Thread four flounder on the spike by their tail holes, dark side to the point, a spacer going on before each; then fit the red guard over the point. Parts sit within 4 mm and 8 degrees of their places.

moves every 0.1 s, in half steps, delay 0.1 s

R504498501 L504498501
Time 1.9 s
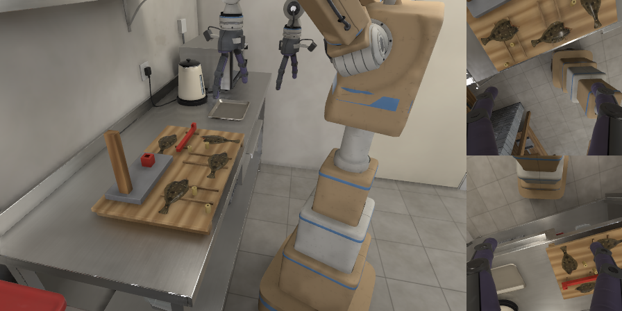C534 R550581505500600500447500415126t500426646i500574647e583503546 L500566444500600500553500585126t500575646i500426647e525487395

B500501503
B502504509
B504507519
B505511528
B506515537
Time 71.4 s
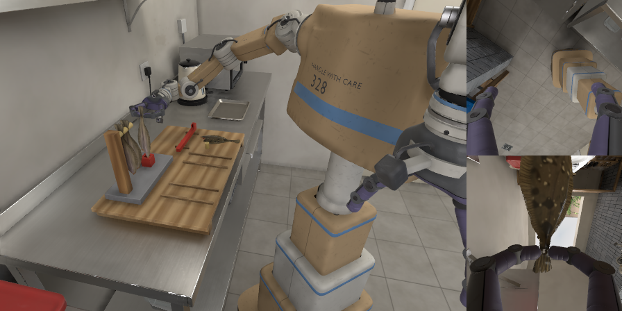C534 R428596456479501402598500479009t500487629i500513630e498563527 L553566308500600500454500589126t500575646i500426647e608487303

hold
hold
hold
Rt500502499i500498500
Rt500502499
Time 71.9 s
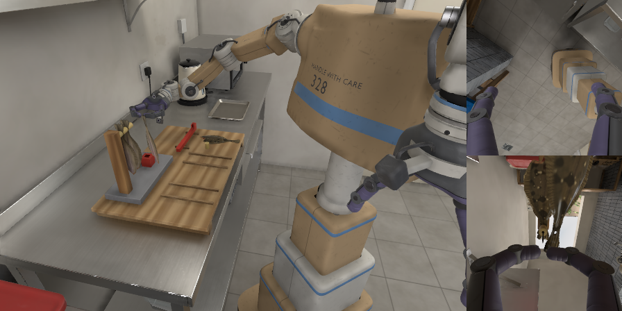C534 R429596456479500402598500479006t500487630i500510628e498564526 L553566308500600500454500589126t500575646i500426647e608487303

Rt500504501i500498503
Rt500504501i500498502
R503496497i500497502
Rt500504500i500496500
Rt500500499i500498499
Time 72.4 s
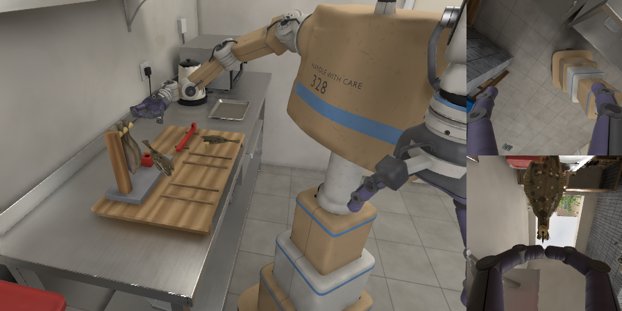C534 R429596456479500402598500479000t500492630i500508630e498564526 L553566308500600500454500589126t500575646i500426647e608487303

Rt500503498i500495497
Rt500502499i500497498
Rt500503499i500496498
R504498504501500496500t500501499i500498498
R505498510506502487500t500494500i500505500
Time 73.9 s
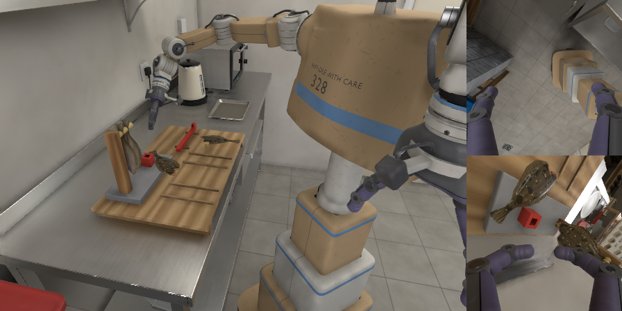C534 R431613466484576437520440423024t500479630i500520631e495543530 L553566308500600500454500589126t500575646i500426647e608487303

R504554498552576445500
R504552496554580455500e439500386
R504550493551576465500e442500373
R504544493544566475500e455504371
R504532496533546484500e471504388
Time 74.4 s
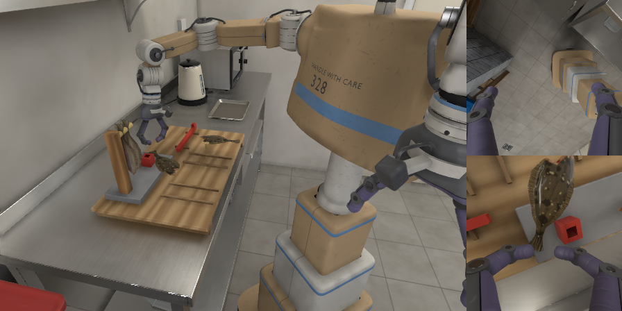C534 R431627468495598481447481417024t500479630i500520631e480543506 L553566308500600500454500589126t500575646i500426647e608487303

R504520496522530493500e484502419
R504510498513516498500e495502452
hold
hold
hold
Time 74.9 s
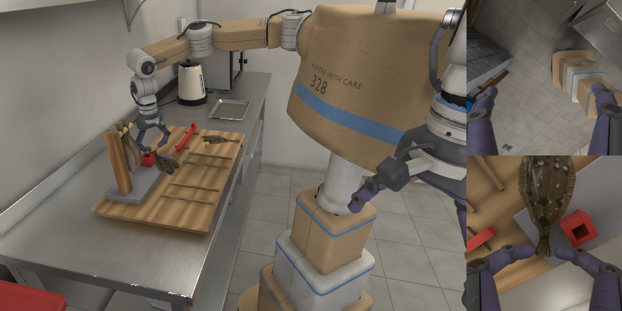C534 R432633467500600500427500432024t500479630i500520631e476543490 L553566308500600500454500589126t500575646i500426647e608487303

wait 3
R504498501
hold
hold
R504498501i500501500
R504498504t500488501i500513501
R505496507t500484506i500518508
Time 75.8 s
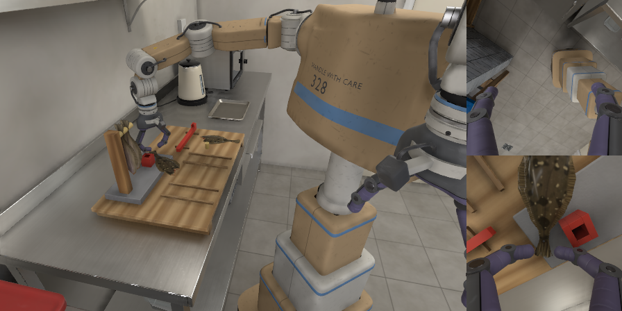C534 R431633468500600500427500431025t500479630i500520631e476543490 L553566308500600500454500589126t500575646i500426647e608487303

R502494510t500484508
R501494511500502500500t500491506
R502494513i500504502
R502494513499502499500
R502494513
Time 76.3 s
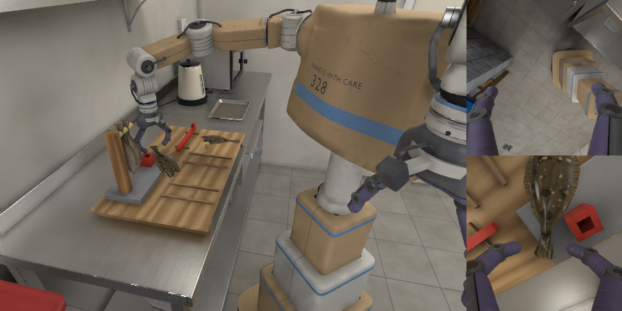C534 R431633470500600500427500432060t500462638i500538639e476543491 L553566308500600500454500589126t500575646i500426647e608487303

R502496513500502500500
R502496513
R502496513
R503500511
R503506508500502500500
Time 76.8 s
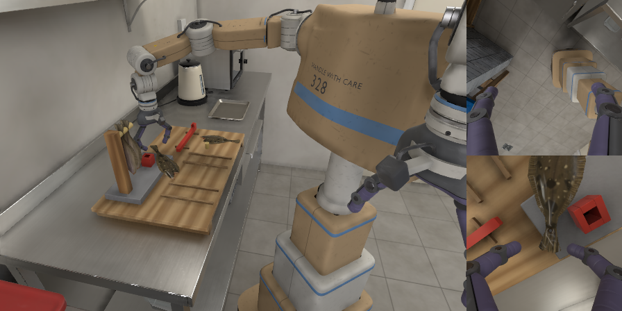C534 R431632473500600500426500433060t500461638i500538639e477543492 L553566308500600500454500589126t500575646i500426647e608487303

R504516504
R504520501
R504520501
R504514501
R507508504
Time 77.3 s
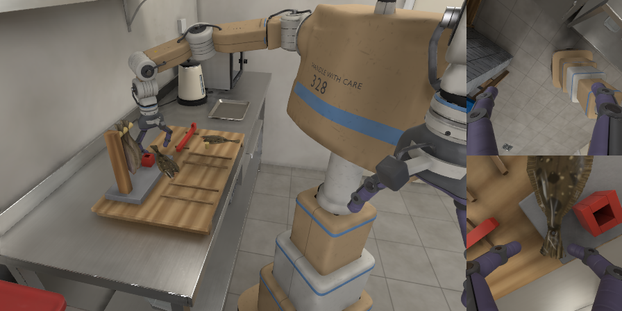C534 R430637474501600500425500434060t500461638i500538639e477546491 L553566308500600500454500589126t500575646i500426647e608487303

R512500505
R516496509
R519496515
R521498516
R521498516
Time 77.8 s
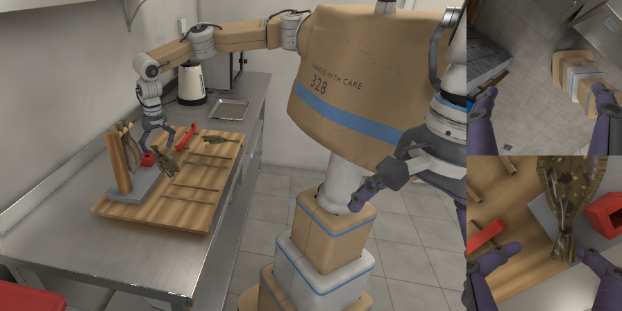C534 R433638477500600500425500434060t500461638i500538639e478546496 L553566308500600500454500589126t500575646i500426647e608487303

R521496516
R521496516
R521496513
R516496512
R512490508
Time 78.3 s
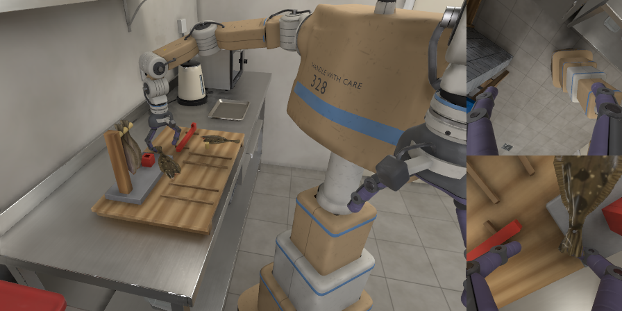C534 R438638480500600500425500434060t500461638i500538639e480545504 L553566308500600500454500589126t500575646i500426647e608487303

R507484504
R504476501
R505470497500502500500t500502498i500494492
R504476493500506500500t500512492i500488492
R502488489500510500500i500488493e492490485
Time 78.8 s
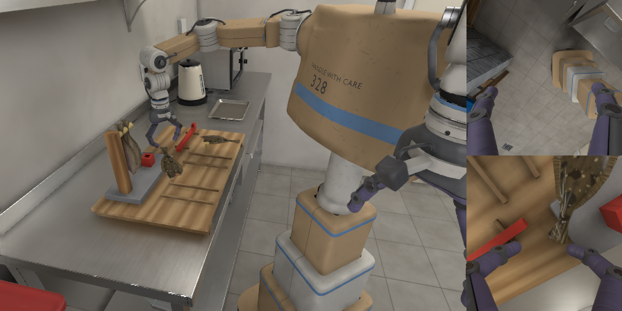C534 R439633481500600500424500435056t500463637i500535635e480543507 L553566308500600500454500589126t500575646i500426647e608487303

R501494484500512500500i500490497e495490482
R502496483500512500500e495494482
R501496484500512500500t500501500i500495500
R502498486500512500500t500502500i500496500
R503498484500512500500t500503500
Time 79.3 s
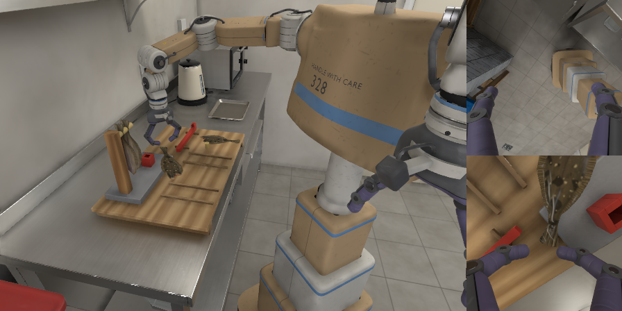C534 R438633477500600500418500443033t500473630i500522631e479541504 L553566308500600500454500589126t500575646i500426647e608487303

R503498484500512500500t500505499i500499499
R501498484500512500500t500506498i500497498
R501496484500512500500t500500499i500499500
R501496487499510501500t500500499i500496499
R502496491499508501500t500500501i500501501
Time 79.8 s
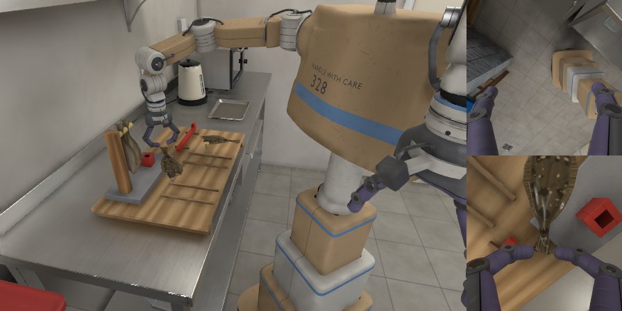C534 R438633473501600500412501452024t500479629i500519629e478542501 L553566308500600500454500589126t500575646i500426647e608487303

Rt500502500i500498499
Rt500502501i500502501
hold
Rt500500501
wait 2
R506500500498502509500
R510502498494502519500
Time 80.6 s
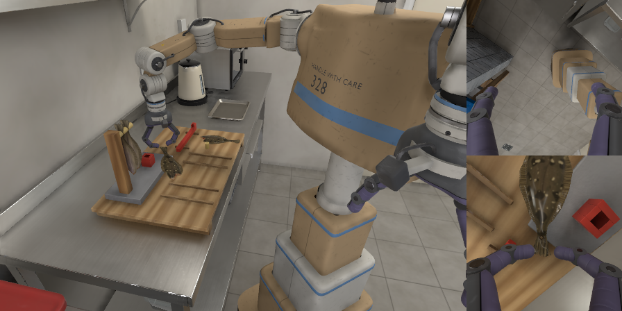C534 R438633472500600499411500455024t500480630i500520630e478542501 L553566308500600500454500589126t500575646i500426647e608487303

R514504496489502528500
R517508496487504529500
R511518497490504520500
R505528497t500501500i500499500
R501524499t500503499i500496499
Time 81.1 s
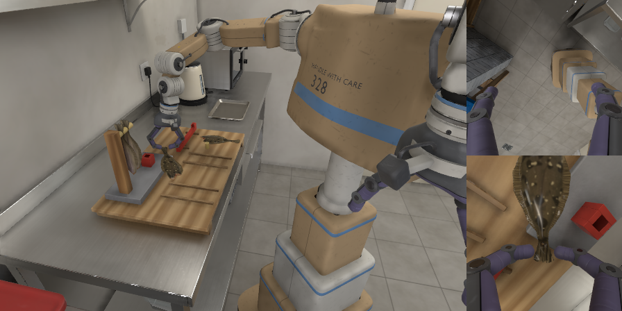C534 R440636471480598492412478459024t500479630i500520630e484545515 L553566308500600500454500589126t500575646i500426647e608487303

R503514500499500501500t500501500i500499500
R503506500499500501500t500502499i500497499
Rt500500501i500500501
Rt500500501
Rt500504500i500496500
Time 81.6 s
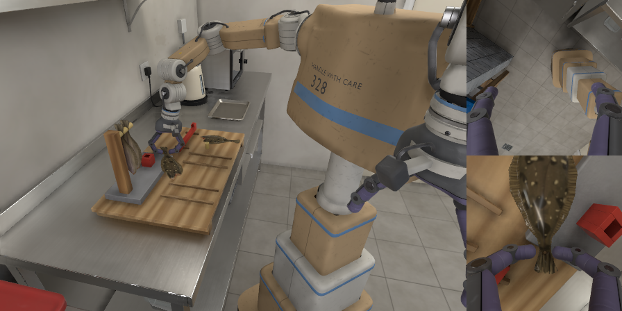C534 R440640470479597491412477459019t500482630i500517630e484547515 L553566308500600500454500589126t500575646i500426647e608487303

Rt500505500i500495500
R503496500i500495500
Rt500499500i500499500
Rt500500498i500497497
Rt500503497i500494496
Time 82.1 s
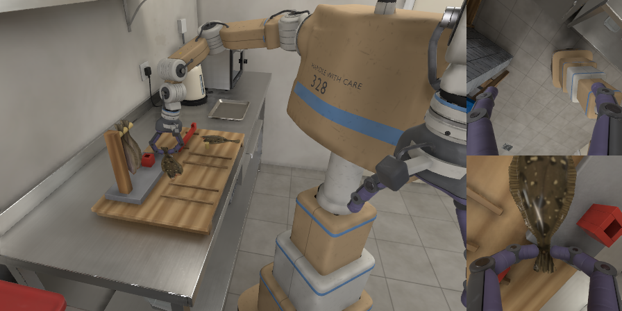C534 R440640470479597491412477459013t500485631i500515631e484547515 L553566308500600500454500589126t500575646i500426647e608487303

Rt500505497i500493496
hold
hold
Ri500494498
hold
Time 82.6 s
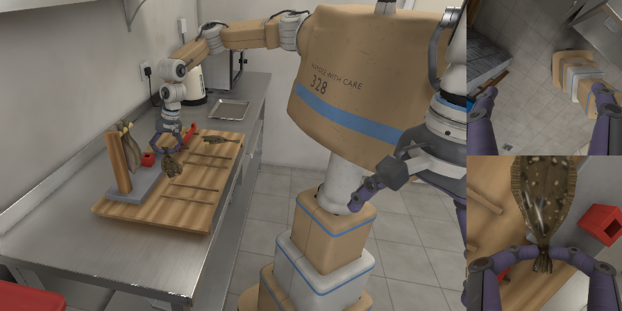C534 R440640471479597491412477459011t500485629i500513629e484547515 L553566308500600500454500589126t500575646i500426647e608487303

R501496501t500503499i500496499
Ri500497499
Rt500502499i500498499
hold
Ri500498499
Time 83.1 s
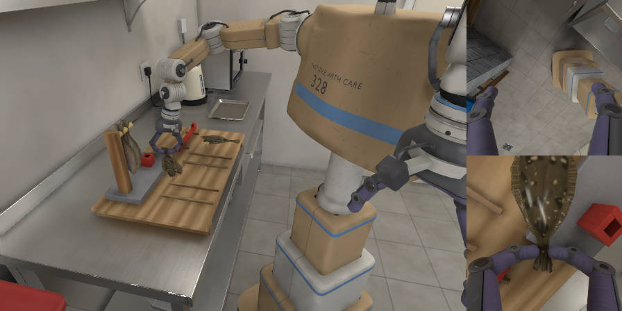C534 R440640471479597491412477459011t500485629i500513630e484547515 L553566308500600500454500589126t500575646i500426647e608487303

R503496500
R501492499t500501500
R501482499
R503466500
R503448500
